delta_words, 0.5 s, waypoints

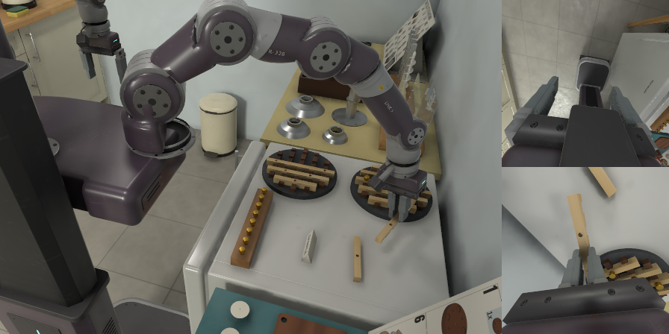R 370 628 635, 17 98 -10, -71 20 68, 14. L -395 473 1005, 0 100 0, 96 0 -27, 94. Base. Camera 704, 2 62 79, 100 -3 0

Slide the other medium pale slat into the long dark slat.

R left 103 away 141 tipaway 4 cw 34 tipleft 3 close 13 L right 0 tipaway 0 B500500500
